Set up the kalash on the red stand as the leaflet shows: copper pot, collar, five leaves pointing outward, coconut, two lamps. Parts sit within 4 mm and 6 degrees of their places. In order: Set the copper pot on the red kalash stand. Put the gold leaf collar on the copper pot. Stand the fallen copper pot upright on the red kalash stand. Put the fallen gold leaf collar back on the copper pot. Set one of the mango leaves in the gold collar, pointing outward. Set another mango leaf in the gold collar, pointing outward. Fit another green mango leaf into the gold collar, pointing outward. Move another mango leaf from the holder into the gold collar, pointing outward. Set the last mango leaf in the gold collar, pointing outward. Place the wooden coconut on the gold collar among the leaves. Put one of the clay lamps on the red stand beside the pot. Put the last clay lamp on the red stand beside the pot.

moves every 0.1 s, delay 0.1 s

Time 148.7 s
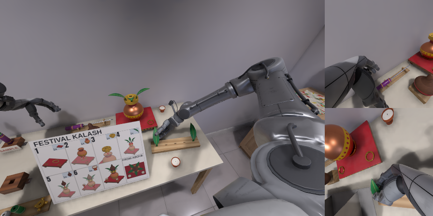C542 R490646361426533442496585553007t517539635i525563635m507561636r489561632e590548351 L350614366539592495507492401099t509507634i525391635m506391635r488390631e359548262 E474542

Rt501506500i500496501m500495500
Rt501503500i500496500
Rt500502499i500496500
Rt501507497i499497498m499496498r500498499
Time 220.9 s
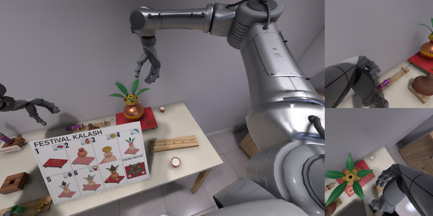C542 R472568387455578457563562547045t514520634i525582636m507582636r488582631e559510354 L351615365539592495507492401079t511497634i525402636m506401635r488401631e359548260 E474542

R468483472508467496500e465489497
R468489474509467497500e468492497
R467495477509467498500
R466502480509467499500
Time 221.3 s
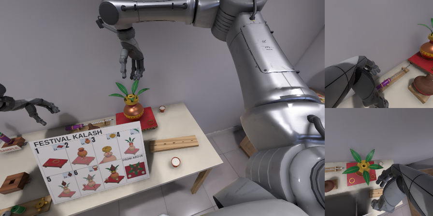C542 R459561375485586452536550579045t514520634i525582636m507582636r488582631e545504352 L351614365539592495507492401079t511497634i525402636m506401635r488401631e359548260 E474542

R466509482509467500500
R465516484509467501500
R464523487509468503500
R463532490508468504500
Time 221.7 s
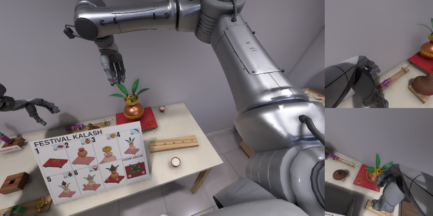C542 R445564368509592463492538592045t514520634i525582636m507582636r488582631e533506352 L351614365539592495507492401079t511497634i525402636m506401635r488401631e359548260 E474542

R463537493508468505500e479526505
R462540495508467507500
R463541495507467508500
R464542495505468509500
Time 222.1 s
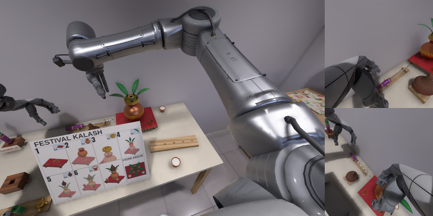C542 R428580365518597482446525580045t514520634i525582636m507582636r488583631e524517354 L351614365539592495507492401079t511497634i525402636m506401635r488401631e359548260 E474542

R464542496505468510500
R464542496504467511500e485539502
R464542496503468511500e485541500
R468542497501471510500e484543498
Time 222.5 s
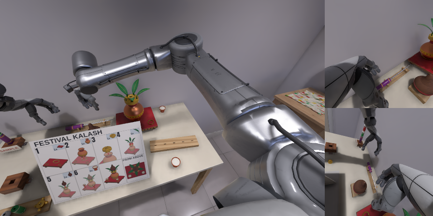C542 R411598363512599497411512545045t514520634i525582636m507582636r488583631e517532355 L351614365539592495507492401079t511497634i525402636m506401635r488401631e359548260 E474542

R474541498500475509500e484540495
R485537499500485507500e486532496
R495527500500494504500e493523497
R501514500
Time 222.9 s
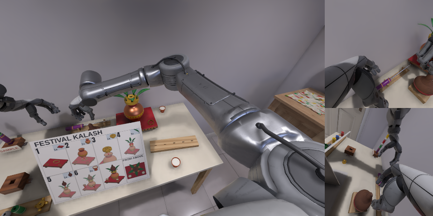C542 R399615362502600500401502511045t514520634i525582636m507582636r488583631e510546354 L351614365539592495507492401079t511497634i525402636m506401635r488401631e359548260 E474542

R502503500
hold
hold
hold
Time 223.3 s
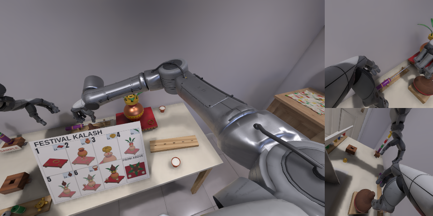C542 R398619363501600500400501509045t514520634i525582636m507582636r488583631e510550354 L351614365539592495507492401079t511497634i525402636m506401635r488401631e359548260 E474542

hold
hold
hold
R502499500
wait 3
R502509498t501504500i500496500m500496500r500497500
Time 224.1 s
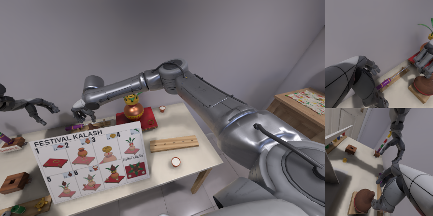C542 R399619363501600500400501509045t514520634i525582636m507582636r488583631e510550354 L351614365539592495507492401079t511497634i525402636m506401635r488401631e359548260 E474542

R501520498t501507501i500493500m500493500r500494500
R501524499500500501500t502510501i500490500m500490500r500491500
R502521500t502510500i500494500m500494500r500489500
R502512499t501505500i500494500m500494500r500495500
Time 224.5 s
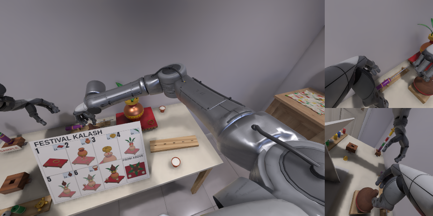C542 R399626363500600500400500509032t515526635i525575636m507575636r488577631e510555353 L351614365539592495507492401079t511497634i525402636m506401635r488401631e359548260 E474542

R502504498t500501500i500498500m500499500r500495500
Rt500505498i500496499m500498499r500498500
Rt501512497i499493498m500496499
Rt500501500i500498500m500498500
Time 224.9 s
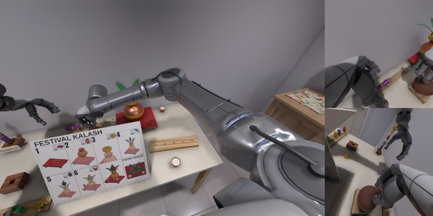C542 R399630363500600500400500509022t516532634i525570635m507571635r488569631e510557353 L351614365539592495507492401079t511497634i525402636m506401635r488401631e359548260 E474542

Rt499497500i500501500m500501500r500496500
Rt500503499i500498499m500500499
Rt501512497i499495499m500497499
R501497499t501517496i499491498m500495499
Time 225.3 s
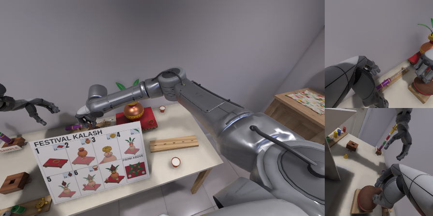C542 R399630363500600500400500509020t516533634i525569635m507570635r488566631e510557353 L351614365539592495507492401079t511497634i525402636m506401635r488401631e359548260 E474542

R501487499t501514496r500499500
R501477500t501513496i499489497m500494498r500498500
R501472500t501514496m500493498e498482501
R501474499t501514496
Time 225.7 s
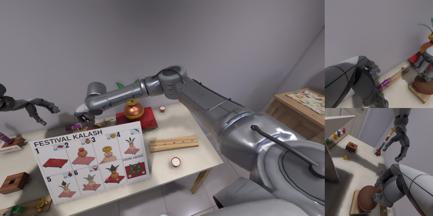C542 R399625363500600500400500509016t516536634i525568635m507569635r488564631e510555353 L351614365539592495507492401079t511497634i525402636m506401635r488401631e359548260 E474542

R502483499t501514496
Rt501515495
Rt501515495
R501499499t501515495
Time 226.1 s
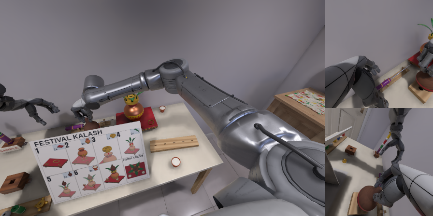C542 R399618363500600500400500509015t516536634i525567635m507568635r488563631e511550354 L351614365539592495507492401079t511497634i525402636m506401635r488401631e359548260 E474542

Rt501515495
Rt501515495
Rt501515495
Rt501515495
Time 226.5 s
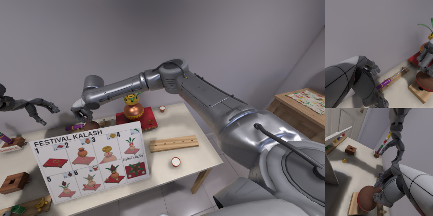C542 R398619363500600500400500509015t516536634i525567635m507568635r488563631e511550354 L351614365539592495507492401079t511497634i525402636m506401635r488401631e359548260 E474542

Rt501515495
R501498498t501515495
Rt501515495
R502498499t501515495
R502491500t501515495
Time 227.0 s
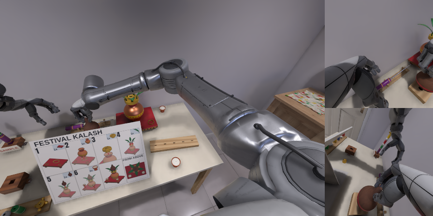C542 R398618362500600500400500509015t516536634i525567635m507568635r488563631e511550354 L351614365539592495507492401079t511497634i525402636m506401635r488401631e359548260 E474542

R502479499t501515495
R502466499t501514495
R502457499t500514495
R501453499t500514495e498472498
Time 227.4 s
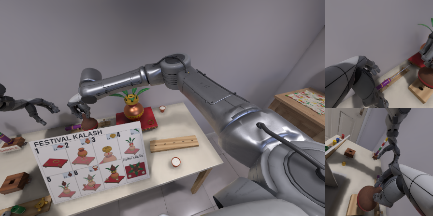C542 R398608363500600500400500509015t516536634i525567635m507568635r488563631e512545354 L351614365539592495507492401079t511497634i525402636m506401635r488401631e359548260 E474542

R501453499t500515495
R502452499t500515495
R502451500t500515495
R502453499t500515495
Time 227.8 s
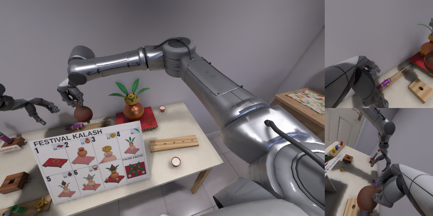C542 R399588363500600500400500509015t516536634i525567635m507568635r488563631e513533354 L351614365539592495507492401079t511497634i525402636m506401635r488401631e359548260 E474542

R502453500500500499500t500514495
R511457506500501499500t500514495e503478497
R526463515500502500500t500514495e517481503
R539471524500503500500t500514496e528488507
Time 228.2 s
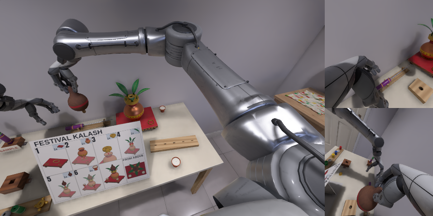C542 R402570365500600500401500510015t516536633i525567635m507568635r488563631e514523353 L351615365539592495507492401079t511497634i525402636m506401635r488401631e359548260 E474542

R547475530499503500500t500514496e535492507
R550478532499503500500t500514496m499494497e537494507
R551481533500504500500t500515495e537496506
R550485534500504499500t500515495e534498504
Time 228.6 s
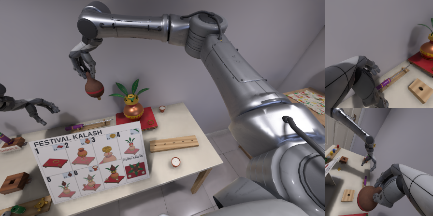C542 R420560378500600500401500515015t516535634i525567635m506567635r488563631e530518356 L351614365539592495507492401079t511497634i525402636m506401635r488401631e359548260 E474542

R549489537500504499500t500515495e529501503
R548493539500504499500t500515495e527504502
R547498540500504500500t500515495e524506502
R538502533500503500500t500515495
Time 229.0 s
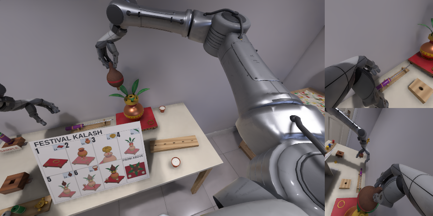C542 R441556394500600500402500521015t516536634i525567635m506567635r488563631e545517357 L351614365539592495507492401079t511497634i525402636m506401635r488401631e359548260 E474542

R526508522t500515495
R513508510500501499500t500515495m501495498
R505504503t500515495
R501500499t500515495
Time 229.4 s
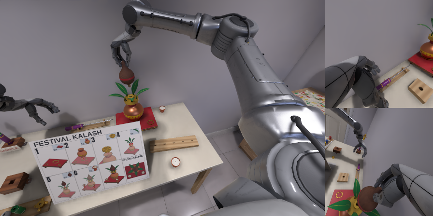C542 R450559403500600500403500523015t516536634i525567635m506567635r488563631e552520357 L351614365539592495507492401079t511497634i525402636m506401635r488401631e358548260 E474542

Rt500515495
Rt500515495
Rt500515495
R501500499500501500500t500515495
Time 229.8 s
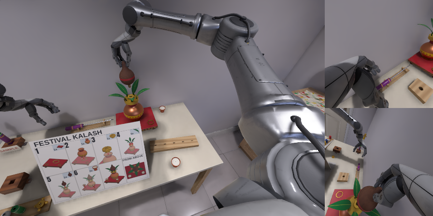C542 R450559403501600500403501524015t516536634i525567635m507567635r488563631e552520358 L351614365539592495507492401079t511497634i525402636m506401635r488401631e358548260 E474542

R501506499500508501500t500515495
R501514498501516502500t500515495
R502522498502524502500t500514495
R502526498502529502500t500514495
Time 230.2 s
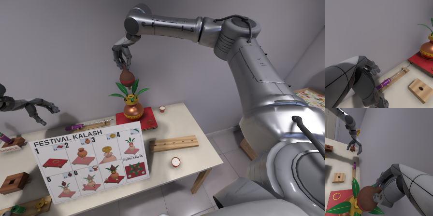C542 R450564403499600501408499539015t516536634i525567635m507567635r488563631e555521357 L351614365539592495507492401079t511497634i525402636m506401635r488401631e359548260 E474542

R501525497501526502500t500514496e501505501
R500521498501520502500t500514496e496506502
R500517498501511501500t500515496
R501515498t500515495
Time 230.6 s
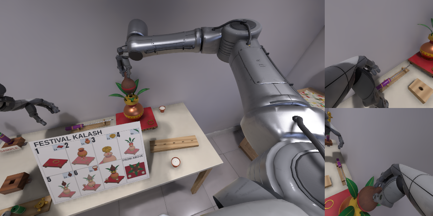C542 R450574403497600503427496568015t516535634i525567635m507567635r488563631e557522358 L351614365539592495507492401079t511497634i525402636m506401635r488401631e359548260 E474542

R502514498t500515495
R502513499t500515495
R501508499t500514495
Rt500514495
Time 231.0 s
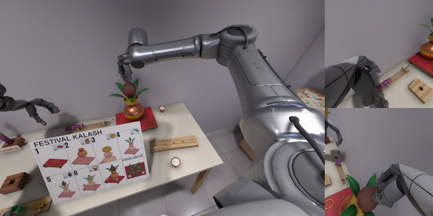C542 R450581402498600503428496569015t516536634i525567635m507568635r488563631e557526358 L351614365539592495507492401079t511497634i525402636m506401635r488401631e358548260 E474542

Rt500515495
Rt500515495
Rt500515495
R502498498t499514495
Rt499514496
R502498498t499515496
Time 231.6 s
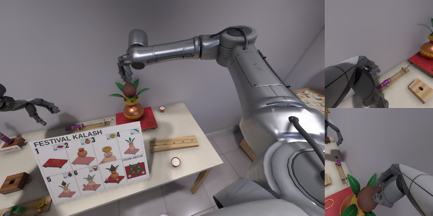C542 R450581402497600503428496569015t516535634i525567635m507567635r488563631e557526359 L351614365539592495507492401079t511497634i525402636m506401635r488401631e359548260 E474542

Rt499515495
Rt500515495
Rt499515495
Rt499514495
R502499498t499514495
R502500498t499515495
R502500498t499515495
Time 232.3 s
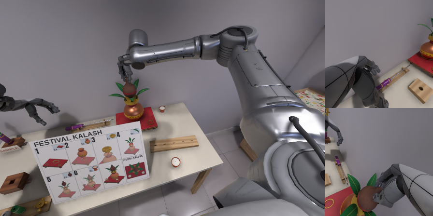C542 R451581402497600503428496569015t516535634i525567635m507568635r488563631e557526359 L351614365539592495507492401079t511497634i525402636m506401635r488401631e359548260 E474542

Rt499515495
Rt499514495
Rt499514495
Rt499513496i498492497m500495498
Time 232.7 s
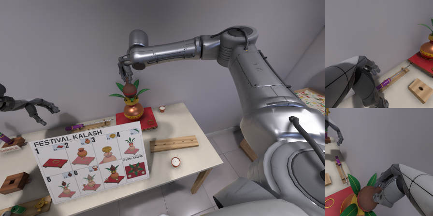C542 R451581402497600503428496569015t516535634i525567635m507567635r488563631e558526359 L351614365539592495507492401079t511497634i525402636m506401635r488401631e359548260 E474542

R501499500t500506499i499496499m500498500
R500500501t500500501i500501500m500501500
Rt500499500r500501500
Ri500501500
Rt500499499i500501500m500501500r500502500
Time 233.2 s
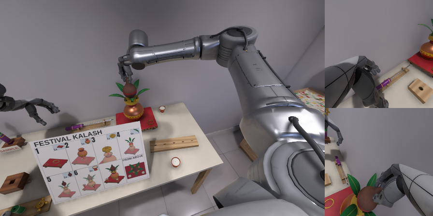C542 R450581402498600503428496569019t516533634i525568635m507569635r488564631e557527359 L351614365539592495507492401079t511497634i525402636m506401635r488401631e359548260 E474542

Rt500499500i500502500m500502500r500503500
Rt499494500i500506500m500506500r500507500
Rt498491500i500509500m500509500r500512500
Rt499491500r500512500
hold
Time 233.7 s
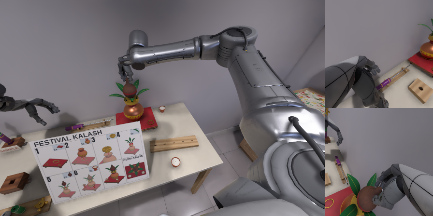C542 R450581402498600503428496569030t515528634i525574635m507575635r488571631e557527359 L351614365539592495507492401079t511497634i525402636m506401635r488401631e359548260 E474542

R501493499500500501500
R502481499
R503467499
R504455499501499500500e497477495
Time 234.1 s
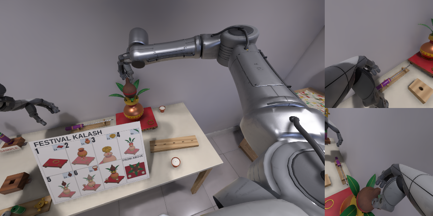C542 R451578402497600503428496569039t514523634i525578635m507579635r488579631e558525358 L351614365539592495507492401079t511497634i525402636m506401635r488401631e359548260 E474542

R512466502502495500500t500497500i500503500m500503500r500503500
R528499509503488499500t499494500i500507500m500506500r500507500
R539530516504484498500t498491500i500510500m500509500r500510500
R539545518505484499500t498489500i500511500m500511500r500511500
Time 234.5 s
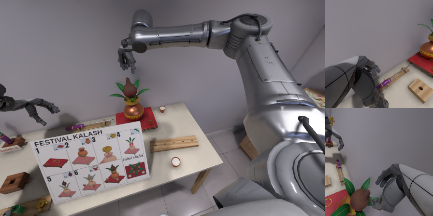C542 R456567405497600506422494562045t514520634i525581635m507582635r488582631e563520357 L351614365539592495507492401079t511497634i525402636m506401635r488401631e359548261 E474542

R534550515505485499500t498491500i500509500m500509500r500509500e524525499
R531551513504486499500e519525499
R530552512504487500500e516525499
R531552513504487500500
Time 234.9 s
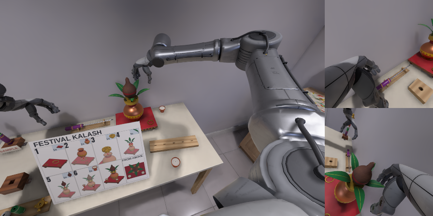C542 R471588412497599512409492542067t512509634i525593636m507593635r488594631e574530356 L350614365539592495507492401079t511497634i525402636m506401635r488401631e358548260 E474542

R531552513504487500500
R531552513504487500500
R531551514504486501500
R530550513504486501500
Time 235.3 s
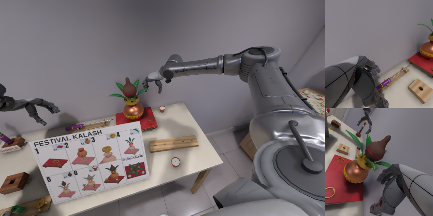C542 R484611418494598517403490522068t512509634i525593635m507593635r488594631e581541355 L350614365539592495507492401079t511497634i525402636m506401635r488401631e358548260 E474542

R529551512505487501500
R526550511504489500500
R520545508503491500500e490537499
R510536504
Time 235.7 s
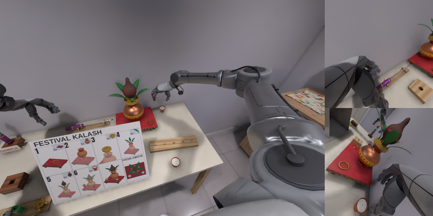C542 R496634424489597521401488503068t512509634i525594635m507593635r488594631e582558354 L350614365539592495507492401079t511497634i525402636m506401635r488401631e358548260 E474542

R503523501
R500510498
hold
hold
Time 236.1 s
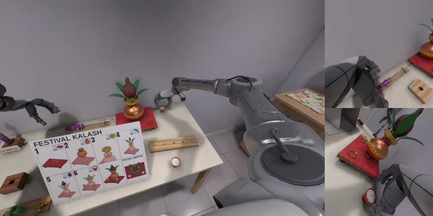C542 R499645426487597521401487499068t512509634i525594635m507593635r488594631e580566353 L350614365539592495507492401079t511497634i525402636m506401635r488401631e358548260 E474542

R501498499
hold
hold
R499498500
hold
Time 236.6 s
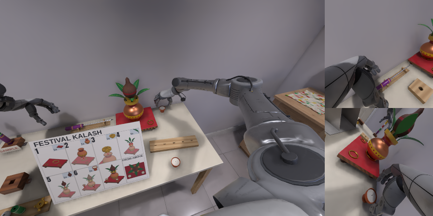C542 R499645426488597522401488499068t512509634i525594635m507593635r488594631e580566353 L350614365539592495507492401079t511497634i525402636m506401635r488401631e358548260 E474542

hold
hold
R499510500501499500500t501504500i500497500m500497500r500497500
R498521501t501507500i500493500m500493500r500493500
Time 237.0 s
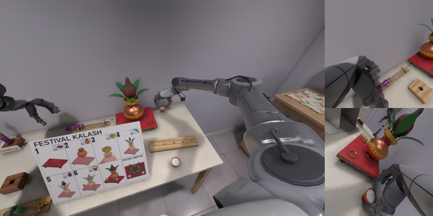C542 R498645426488597522401488498068t512509634i525593635m507593635r488594631e579566353 L350614365539592495507492401079t511497634i525402636m506401635r488401631e358548260 E474542

R497525502t501506500i500490500m500490500r500490500
R497520504500500500500t501505500i500495500m500495500r500495500
R499512502t501504500i500495500m500495500r500495500
Rr500497500
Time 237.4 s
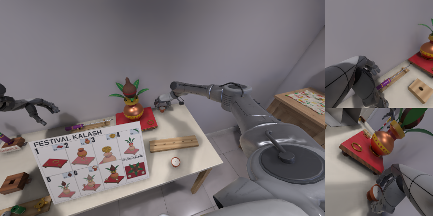C542 R497655428487597521401488498053t513516634i525585636m507585635r488586631e574574353 L351614365539592495507492401079t511497634i525402636m506401635r488401631e358548260 E474542

Rt501503500
Rt500504500i499497500
Rt500501500m500499500r500499500
Rt500503500i500495500m500495500r500495500
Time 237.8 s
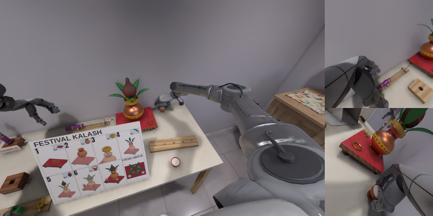C542 R497656428488597522401488498045t514520634i525581636m507582635r488583631e573574353 L350614365539592495507492401079t511497634i525402636m506401635r488401631e358548260 E474542

Rt501504500i500495500
Ri500495500m500495500r500495500
Rt500502500i500499500m500499500r500495500
Rt500507499i500497499m500499499r500495500
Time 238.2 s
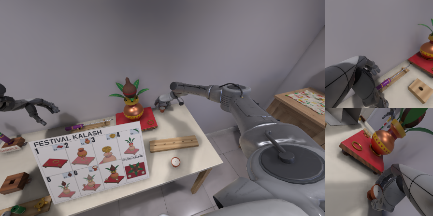C542 R497656428488597522401488498041t514520634i525577636m507579636r488577631e573574353 L351614365539592495507492401079t511497634i525402636m506401635r488401631e358548260 E474542

Rt501512498i499494499m500498499
Rt501514498m500496499
R500497498t501514497i499492498m500495499
R500487498t501513498i499491498m500494499r500499500e498492504
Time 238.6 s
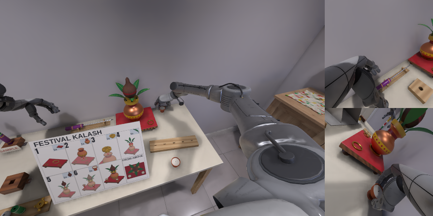C542 R497656428488597522401488498040t514522634i525578636m507579635r488573631e573574353 L350614365539592495507492401079t511497634i525402636m506401635r488401631e358548260 E474542

R500476499t501513498
R501465500t501513498
R500460498500499499500t501513498
R497460491500497499500t501514498
